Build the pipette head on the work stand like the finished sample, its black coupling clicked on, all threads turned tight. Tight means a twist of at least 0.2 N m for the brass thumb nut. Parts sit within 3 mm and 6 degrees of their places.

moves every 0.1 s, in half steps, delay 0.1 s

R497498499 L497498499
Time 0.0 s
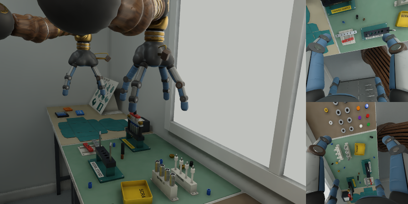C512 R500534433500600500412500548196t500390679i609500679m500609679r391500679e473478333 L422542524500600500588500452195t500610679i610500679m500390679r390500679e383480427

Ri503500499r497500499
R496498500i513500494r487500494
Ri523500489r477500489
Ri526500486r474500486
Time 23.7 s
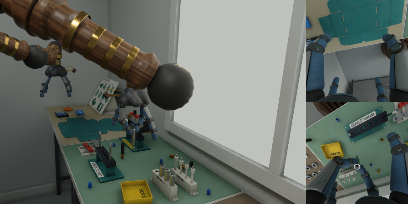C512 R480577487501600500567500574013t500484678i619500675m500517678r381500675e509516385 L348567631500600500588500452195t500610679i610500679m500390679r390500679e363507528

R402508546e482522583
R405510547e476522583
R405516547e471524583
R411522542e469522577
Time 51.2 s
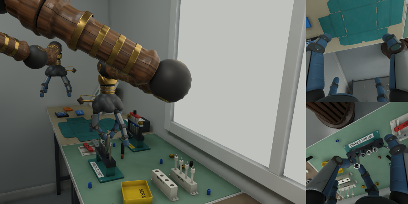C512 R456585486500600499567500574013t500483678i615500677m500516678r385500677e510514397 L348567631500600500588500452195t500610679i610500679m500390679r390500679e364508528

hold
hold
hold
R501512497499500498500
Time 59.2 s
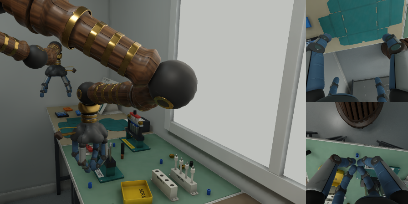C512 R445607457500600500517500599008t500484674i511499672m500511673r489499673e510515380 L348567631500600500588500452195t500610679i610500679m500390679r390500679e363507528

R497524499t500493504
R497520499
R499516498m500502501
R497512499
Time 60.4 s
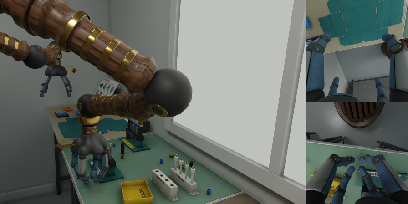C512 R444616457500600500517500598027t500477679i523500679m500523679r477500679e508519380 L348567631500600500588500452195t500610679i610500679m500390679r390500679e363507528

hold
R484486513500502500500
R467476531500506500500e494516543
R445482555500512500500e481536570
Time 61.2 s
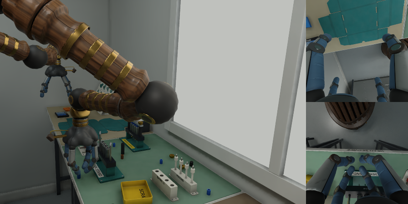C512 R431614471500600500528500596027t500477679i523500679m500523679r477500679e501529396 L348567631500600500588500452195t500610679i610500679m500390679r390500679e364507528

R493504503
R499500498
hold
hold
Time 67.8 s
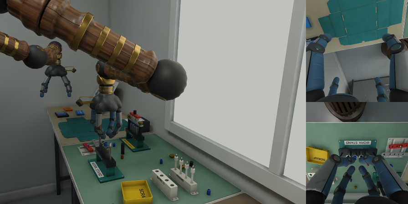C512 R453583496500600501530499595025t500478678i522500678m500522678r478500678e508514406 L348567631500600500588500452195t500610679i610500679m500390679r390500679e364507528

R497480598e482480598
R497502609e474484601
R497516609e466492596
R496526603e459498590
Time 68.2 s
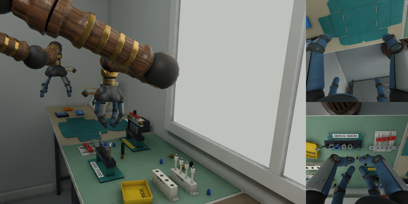C512 R452580518500600499530501595026t500477678i522500678m500523679r477500679e505510425 L348567631500600500588500452195t500610679i610500679m500390679r390500679e364508528

R498532600e455498585
R497540598
R498548596
R498560590
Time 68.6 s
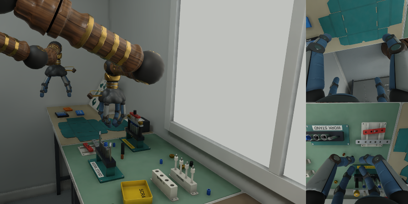C512 R452590543499600499530501595027t500477678i523500678m500523679r477500679e492510447 L348567631500600500588500452195t500610679i610500679m500390679r390500679e364508528

R499570582
R500584565e434516561
R500592548e436522550
R502582525e448526532
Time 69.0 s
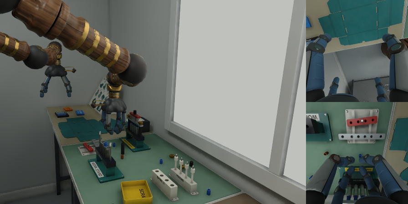C512 R451607559499600499530502595027t500477678i523500678m500523679r477500679e478513460 L347567631500600500588500452195t500610679i610500679m500390679r390500679e364508528

R501564508
R502534499
R500512496
R503500497
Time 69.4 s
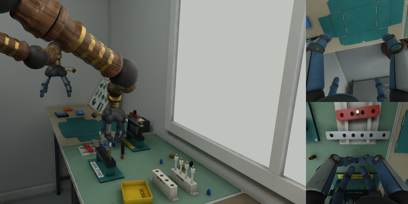C512 R451616560500600500530500595027t500477678i523500678m500523679r477500679e474516462 L348567631500600500588500452195t500610679i610500679m500390679r390500679e364508528

hold
hold
hold
R498516496
R500532494
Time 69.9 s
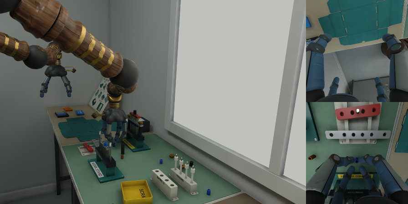C512 R452616560500600500530500595027t500477678i523500678m500523679r477500679e473517462 L348567631500600500588500452195t500610679i610500679m500390679r390500679e364507528

R500526494
R501508497
R499498498
hold
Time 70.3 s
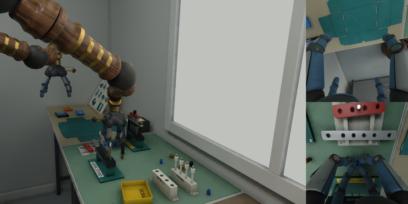C512 R452621560500600500530500595027t500477678i523500678m500523679r477500679e472519462 L348567631500600500588500452195t500610679i610500679m500390679r390500679e364507528

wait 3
Rt500504501i496500501m500494500r505500500
hold
Rt500505500i495500500m500494500r505500500
Rt500506499i494500499m500494499r506500499
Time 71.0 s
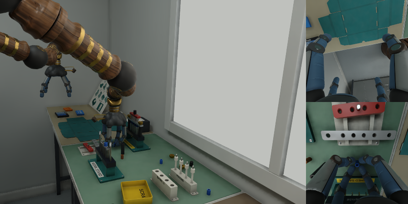C512 R452621560500600500530500595020t500480679i521500680m500520680r480500679e472519461 L348567631500600500588500452195t500610679i610500679m500390679r390500679e364508528

Rt500506500i494500500m500494500r505500500
Rt500505500i494500500m500494500r505500500
Rt500499500i499500500m500499500r505500500
Rt500504497i494500496m500493496r505500497
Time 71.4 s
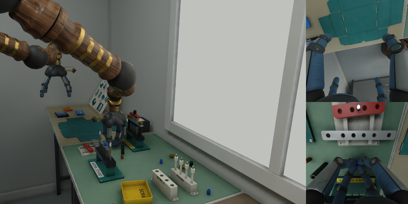C512 R451621560500600500530500595011t500485680i516500680m500515680r485500679e472519461 L348567631500600500588500452195t500610679i610500679m500390679r390500679e364507528

Rt500510494i486500491m500485491r513500492
Rt500515491i479500486m500479486r519500487
R498486496t500515491i479500487m501479486r520500487
R498464496t500514492m501479487
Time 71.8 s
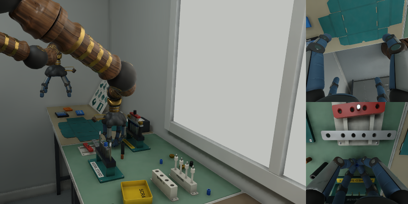C512 R452621560500600500530500595008t500486679i514500678m499514679r486500679e472519461 L348567631500600500588500452195t500610679i610500679m500390679r390500679e364508528

R500438489r519501488e523476499
R498418479e536468492
R496408465e544470480
R495410450e546476470
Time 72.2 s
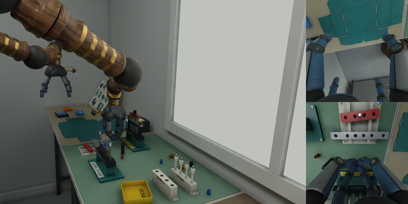C512 R451607557500600501530499595008t500486678i514500678m499513679r487500678e482513457 L347567631500600500588500452195t500610679i610500679m500390679r390500679e364508528

R496418437e547482461
R493428425e545488456
R492438417e543490452
R492446412e540492449
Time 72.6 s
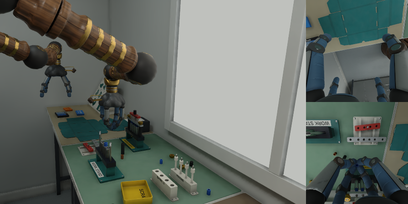C512 R450591545501600501530498595008t500486678i514500678m499513679r487500678e491510448 L348567631500600500588500452195t500610679i610500679m500390679r390500679e364508528

R490452407496498502500e536496446
R489460403i481499488e533500443
R491470402e530504440
R492482400e526508436
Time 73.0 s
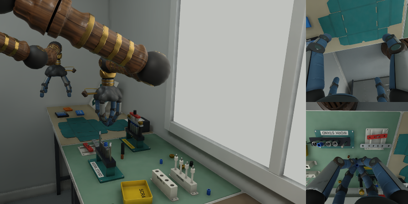C512 R449581526500600501529499596008t500486678i514500678m499513679r487500678e501509434 L348567631500600500588500452195t500610679i610500679m500390679r390500679e364508528

R490506407e516516439
R491532426
R493548451
R496552474
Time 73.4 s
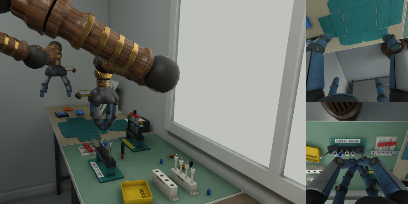C512 R447582507500600501529499596008t500486678i514500678m499513679r487500678e505513419 L348567631500600500588500452195t500610679i610500679m500390679r390500679e364507528

R498538490
R497516497
R497504499
hold
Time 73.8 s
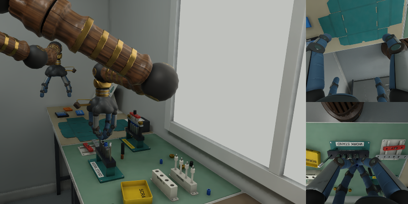C512 R447590504500600500529500596008t500486678i514500678m499513679r487500678e504517416 L348567631500600500588500452195t500610679i610500679m500390679r390500679e364507528

hold
Ri481498489m502480488
hold
R499502498t500521487i471498480m502470479r529501479
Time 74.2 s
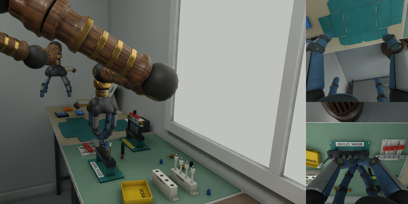C512 R447590503500600500529500596008t500486678i514500678m500513679r487500678e504517416 L348567631500600500588500452195t500610679i610500679m500390679r390500679e364507528

R499510498t500528480i462499470m501461469r537501469
R499518498i461499469m501461468r538501469
R499522498m501460468
R497524499r537500470e496506506
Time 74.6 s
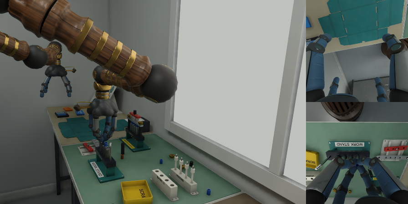C512 R447593504500600500529500596007t500487678i514499678m501513678r488501677e503518416 L348567631500600500588500452195t500610679i610500679m500390679r390500679e364507528

R497530499e496506506
R499532498i461501469m499460468
hold
hold
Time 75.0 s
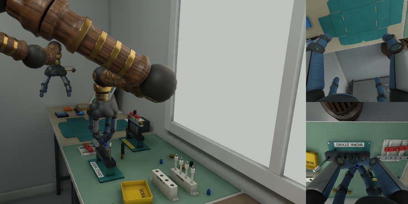C512 R447594504500600501529499596006t500487678i513500678m500513678r488501677e503518416 L347567631500600500588500452195t500610679i610500679m500390679r390500679e364507528

hold
hold
R499514498
R499502498499502498500t500521486i469500478m500469477r529500479
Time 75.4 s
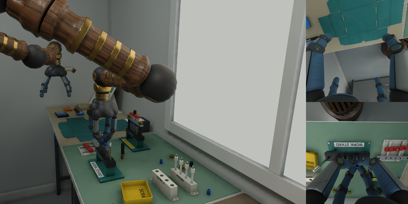C512 R447594504500600500529500596006t500487678i513500678m500513678r488500677e503518416 L347567631500600500588500452195t500610679i610500679m500390679r390500679e363507528

R499500498t500507496i489500494m500488494r511500494
Rt500499500i500500499m500500499r500500499
R497502497500500500500t500499500i501500500m500501500r499500500
Rt500499499i501500499m500501499r499500499
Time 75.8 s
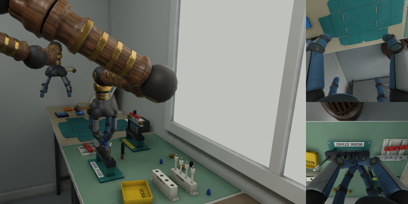C512 R447594504500600500530500595010t500485678i515499678m500514679r486500678e504518416 L348567631500600500588500452195t500610679i610500679m500390679r390500679e364508528

Rt500498499i501500499m500502499r499500499
Ri502500499r498500499
Rt500498500m500502500
R499496498t500499500i501500500
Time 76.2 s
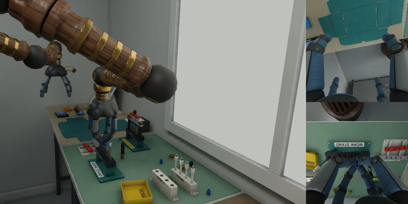C512 R447594504500600500530500595014t500483677i517499677m500516678r484500677e503519416 L348567631500600500588500452195t500610679i610500679m500390679r390500679e364508528

R498476496t500499501i501500501m500502501r499500501
R504456498t500496501i505500501m500506501r495500502
R522450502t500495501r494500502
R545456505
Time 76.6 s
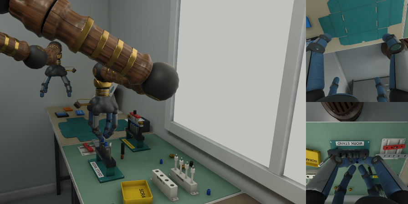C512 R448588504500600500530500595020t500480678i520499678m500520678r481500678e504517416 L348567631500600500588500452195t500610679i610500679m500390679r390500679e364508528

R570476508i502501501e518472486
R591500511m500501500e518474482
R598518512r499500500e513484479
R598526512e507492484
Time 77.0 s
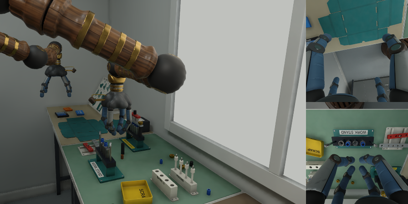C512 R465585506500600500530500595026t500477679i523500679m500523679r477500679e509511412 L348567631500600500588500452195t500610679i610500679m500390679r390500679e364508528

R595532511e503498490
R593536512e502500495
R591538512e499502503
R591538512e497502508
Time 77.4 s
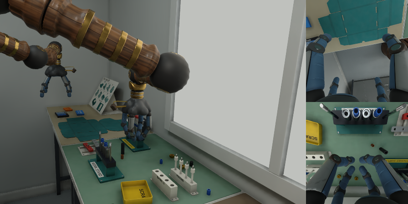C512 R487593510500600500530501595026t500477679i523500679m500523679r477500679e510510408 L348567631500600500588500452195t500610679i610500679m500390679r390500679e364508528

R591540511e496502512
R589544511
R578554511
R564566509
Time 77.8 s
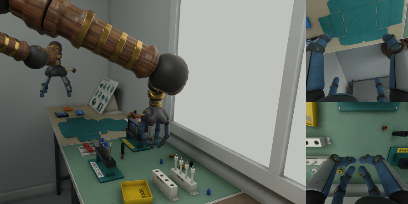C512 R507603513499600499530501595026t500477679i523500679m500523679r477500679e510510409 L348567631500600500588500452195t500610679i610500679m500390679r390500679e364508528

R538562504
R515550500e486518523
R500528500
R497508499
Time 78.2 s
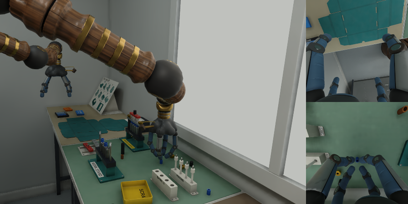C512 R515616513500600499530501595026t500477679i523500679m500523679r477500679e506515413 L348567631500600500588500452195t500610679i610500679m500390679r390500679e364508528

hold
hold
hold
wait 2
R496496500
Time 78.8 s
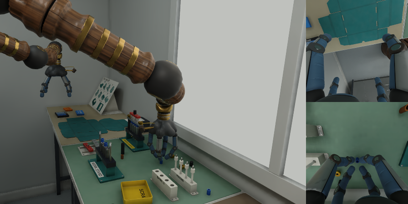C512 R515616514500600500530500595026t500477679i523500679m500523679r477500679e506515413 L348567631500600500588500452195t500610679i610500679m500390679r390500679e364508528

hold
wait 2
R497508499
R497518499
R496522500
